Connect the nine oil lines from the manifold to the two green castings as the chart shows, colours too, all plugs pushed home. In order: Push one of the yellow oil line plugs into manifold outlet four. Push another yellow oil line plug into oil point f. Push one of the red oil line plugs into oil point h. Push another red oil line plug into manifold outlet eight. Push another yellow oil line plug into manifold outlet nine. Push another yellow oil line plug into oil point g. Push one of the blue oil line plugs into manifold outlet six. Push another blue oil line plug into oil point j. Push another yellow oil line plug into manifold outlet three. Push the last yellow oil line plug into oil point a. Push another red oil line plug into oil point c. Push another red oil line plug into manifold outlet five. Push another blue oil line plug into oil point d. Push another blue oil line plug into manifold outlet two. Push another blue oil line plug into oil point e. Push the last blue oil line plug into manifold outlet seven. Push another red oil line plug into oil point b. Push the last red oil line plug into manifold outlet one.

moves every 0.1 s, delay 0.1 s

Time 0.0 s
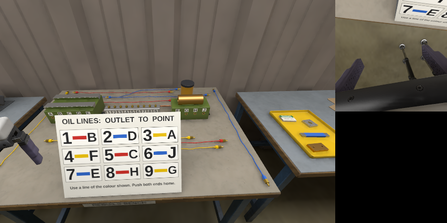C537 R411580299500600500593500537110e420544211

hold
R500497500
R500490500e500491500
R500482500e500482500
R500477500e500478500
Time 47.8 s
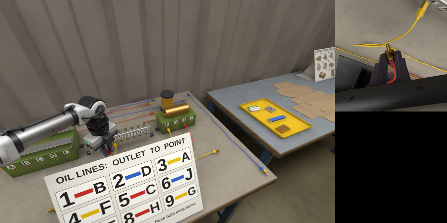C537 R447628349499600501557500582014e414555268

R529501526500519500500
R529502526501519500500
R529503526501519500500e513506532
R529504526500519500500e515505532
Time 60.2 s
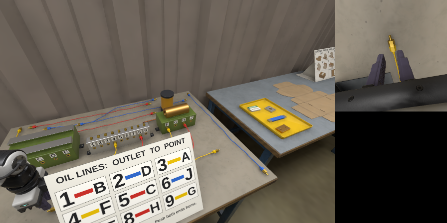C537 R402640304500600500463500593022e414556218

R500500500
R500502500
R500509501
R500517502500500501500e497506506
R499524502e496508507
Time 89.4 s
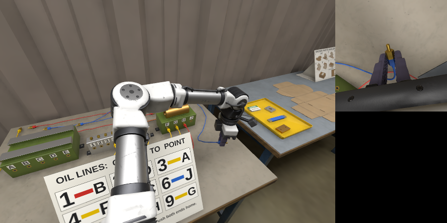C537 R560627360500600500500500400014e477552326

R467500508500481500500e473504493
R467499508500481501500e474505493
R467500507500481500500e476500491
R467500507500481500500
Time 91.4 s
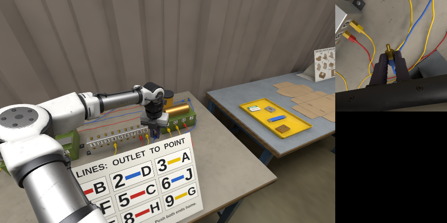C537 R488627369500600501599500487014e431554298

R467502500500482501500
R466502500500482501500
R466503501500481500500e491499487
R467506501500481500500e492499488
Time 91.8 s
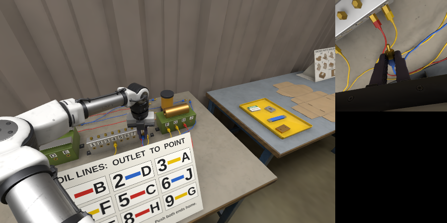C537 R473628369499600500599501515014e426554292

R469509502500482500500e493503491
R474516504500488500500e494509495
R480524506500495500500e496513500
R486530508e498518505
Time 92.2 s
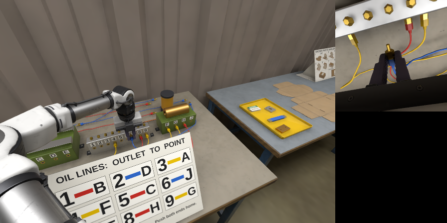C537 R461634370500600500593500536014e424557290

R491530510e500518507
R496520507e502511507
R498507503
hold
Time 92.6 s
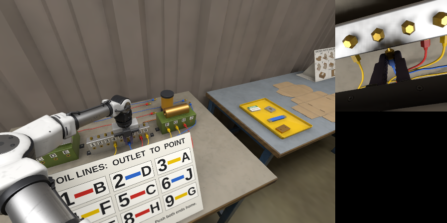C537 R457644373500600500593500537014e424563292

R500500500
hold
hold
R499501502500499500500
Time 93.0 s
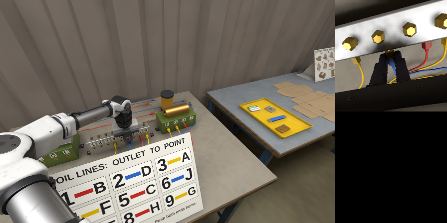C537 R457644373500600500593500537014e424563292

R497501505500498500500
R496501508
R496501509
R496499511
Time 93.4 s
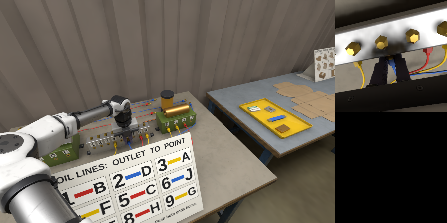C537 R456645376500600499592500538014e425564294

R495499511
R496499510
hold
R499500502
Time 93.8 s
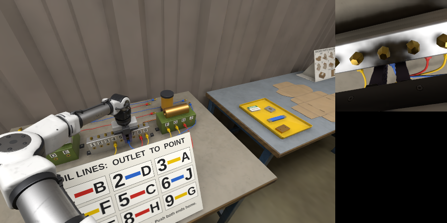C537 R455645378500600498592500538014e426565296

R501500498
R501499497
hold
hold
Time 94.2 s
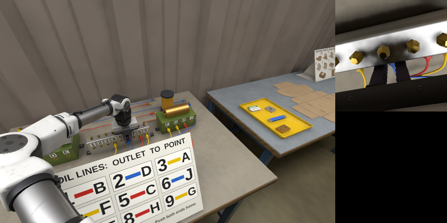C537 R455645377500600501592500538014e425564294

R501499498
R500499499500500500510
R500499499500500500508
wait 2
R500498500
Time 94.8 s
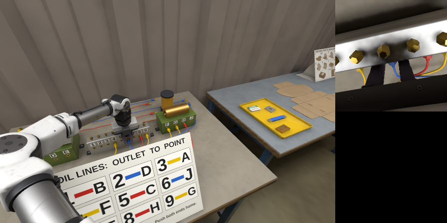C537 R455644377500600501592500538024e425565294

R500490500
R500478500e502486499
R501465498e502479496
R502455497e502476494
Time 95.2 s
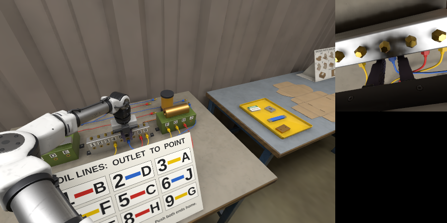C537 R455638377499600501592500538022e426559293

R502452496e503475493
R502455496
R501465496
R501476497e500495497
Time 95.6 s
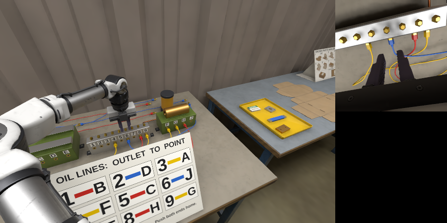C537 R456618375499600501592500538022e426550290

R501488499
R500497500
hold
hold
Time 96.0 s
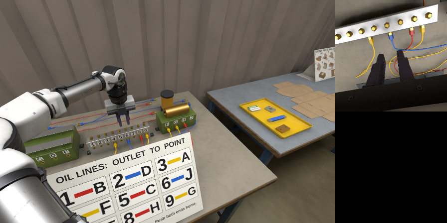C537 R456613375499600501592500538022e426550289

B500498500
B503494500
B506489500
B510483500
B513477499
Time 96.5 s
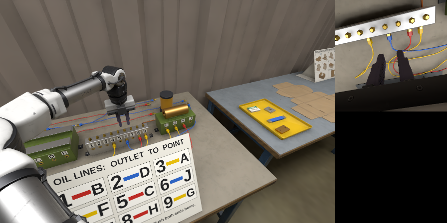C537 R457613375500600501592500538022e427550290

B516472499
B518468499
B519464500
B521462499
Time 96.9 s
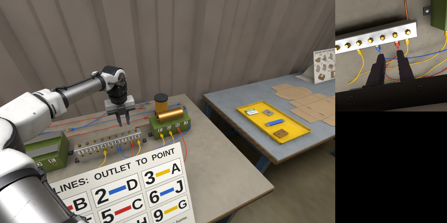C537 R457614375500600501592500538022e427550289

B522460499
B523459499
B523458499
B523459499
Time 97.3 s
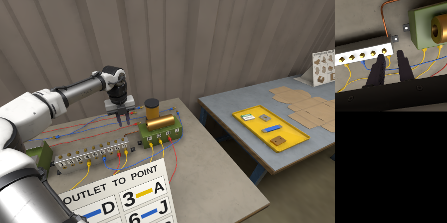C537 R456614375499600501592500538022e428550291

B522460499
B521463499
B519466500
B516470500
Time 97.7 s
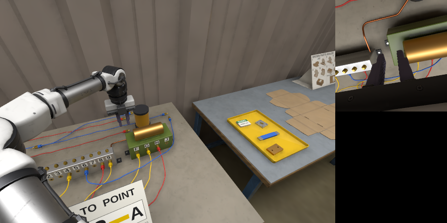C537 R456614375499600501592500538022e427550291

B514475499
B511480499
B508485500
B505491500
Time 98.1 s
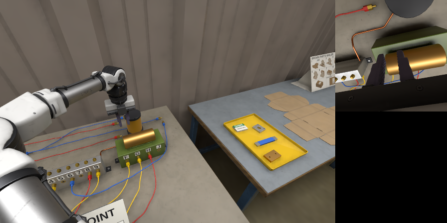C538 R456614375499600501592500538022e427550290

hold
hold
R500499501
R507494507500501500500
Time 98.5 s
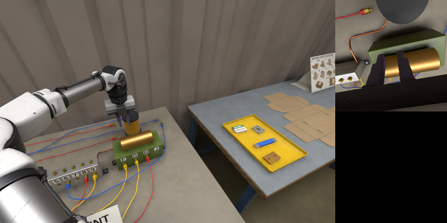C537 R457614375499600501592500538022e427550290

R515490514501502500500
R524489524501503501500
R530492532502504501500e525500531
R535496537502504501500e530502534
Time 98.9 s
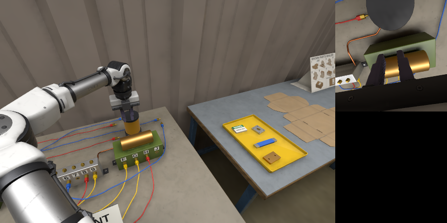C537 R464610383499600502594500535022e434550299

R536498538502504501500e533505534
R536502537502504500500e535508533
R535507536502504500500e536511531
R533517535503504501500e535516530
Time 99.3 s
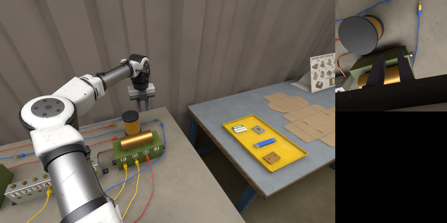C537 R480609399499600504596500529022e449553314

R530526532503504501500e532520526
R525534527503504501500e527523521
R520541522502504501500e524525517
R515545517502504500500e517525512
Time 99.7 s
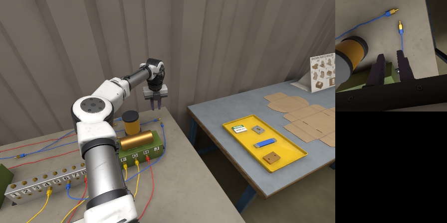C537 R492622411498600507597500523022e462563324

R511545513502504500500
R507536508
R504525504
R501512502501500500500
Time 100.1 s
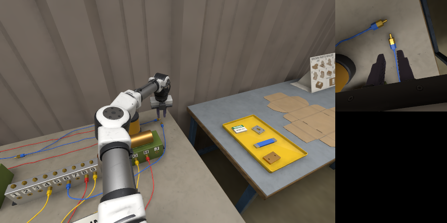C537 R497639416498600509598500519022e467572327

R500504500
hold
hold
hold
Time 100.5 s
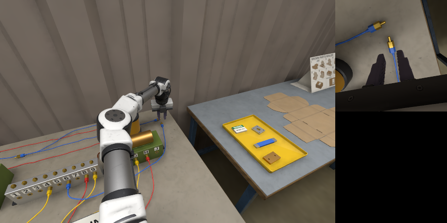C537 R497641417498600510598500519022e466573327

Re503489500
Re506481500
Re508480500
Re510480500
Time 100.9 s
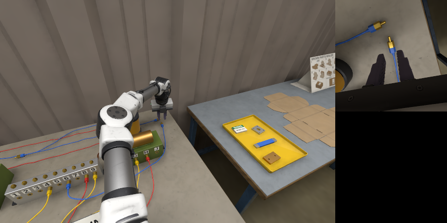C537 R497641416498600510598500519022e469567327

Re511481500
Re511483500
Re512485500
Re514485500
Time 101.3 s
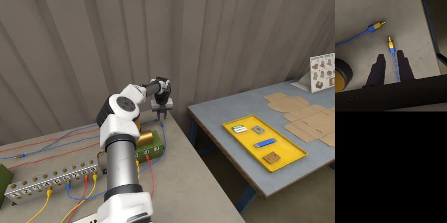C537 R497641417498600510598500519022e474559327

Re512488500
hold
R499500500
hold
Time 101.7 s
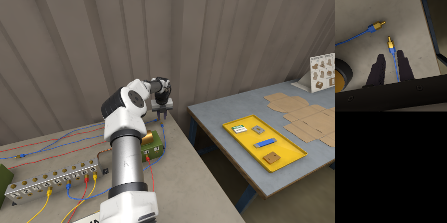C537 R497641417498600510598500519022e477556327

hold
hold
R501509501
R501518501e498515503
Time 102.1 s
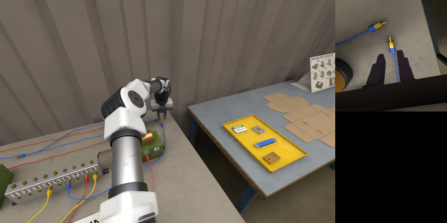C537 R497642417498600510598500519022e477557327

R501526501501500501500e493521503
R500528501501499501500e492525503
R501523500e495522503
R500515500
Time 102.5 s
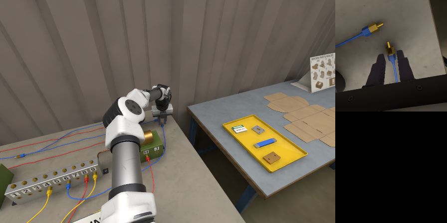C537 R497653417498599510598500520022e474567328

R500506500
hold
hold
R500500500500500500477
hold
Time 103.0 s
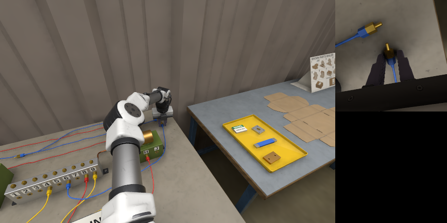C537 R497654417498599510598500520022e474568328

Re497504500
hold
R499501500
hold
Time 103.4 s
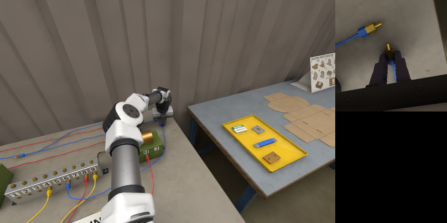C537 R497654417498599510598500520014e473569328

hold
R500489500
R500475500e493491496
R501460499
R500452496500499500500
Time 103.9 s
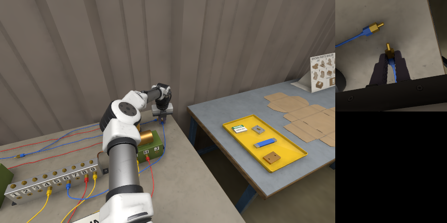C537 R497644417498599510598500520014e471565327

R501448493500498500500
R501449489499497500500e493468488
R501450483e488471487
R502453477499498500500e480476483
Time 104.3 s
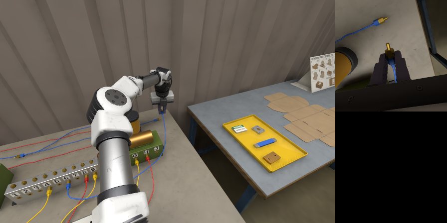C537 R498619410497599510597501523014e466552322

R502459470500498500500e472483481
R503464463500497500500e467489479
R503471457e464497478
R504478453499498499500e464504479
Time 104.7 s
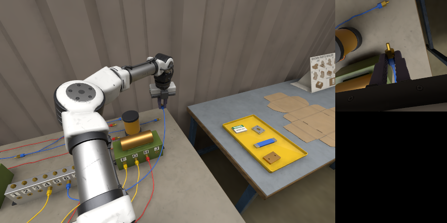C537 R499606396496599511597501526014e453546313

R504486450499497499500e464513480
R504491448e468513480
R504496447499498500500
R504500446499497500500
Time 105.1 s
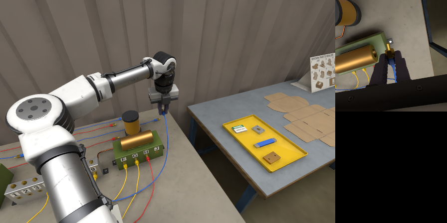C537 R500601371496599511595500530014e439549303

R504504446e479494475
R503508447499498499500e478505478
R502513449499497499500e478517482
R501520452
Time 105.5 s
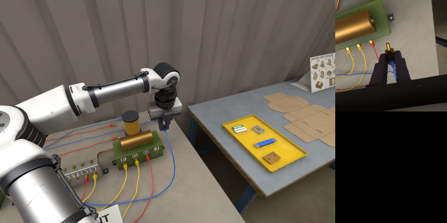C537 R501604351496599511594500533014e429551294

R500529463499498500500
R498537478499498500500
R495544496499498499500
R493548510499498499500e497523505
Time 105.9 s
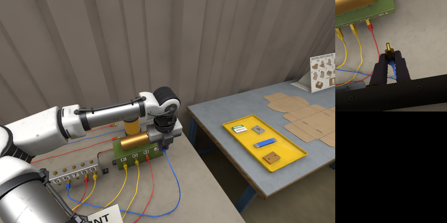C537 R500622342496599510593500536014e424559290

R492549517500498500500e500522508
R493548519e501523509
R493542517e502522508
R494533513e502518506
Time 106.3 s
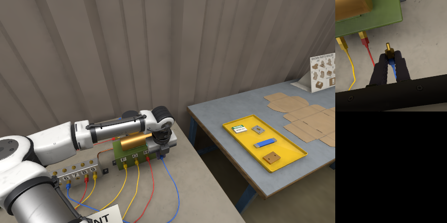C537 R497640349496599510593500538014e424568294

R497519508
R499507503
hold
hold
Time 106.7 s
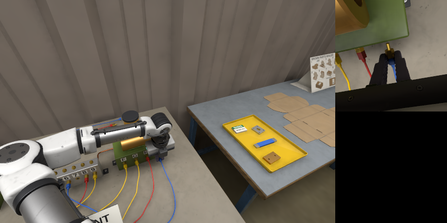C537 R496645351496599510593500538014e425571295

R499500503
R498499506500499500500
R497499508
R496500508
R496500509
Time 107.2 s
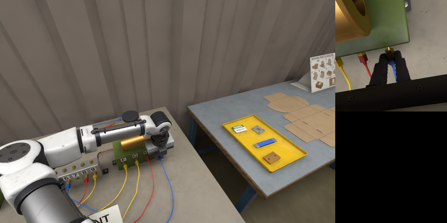C537 R495645354496599510592500539014e425572295

R496500510
R495500511
R495500511
hold
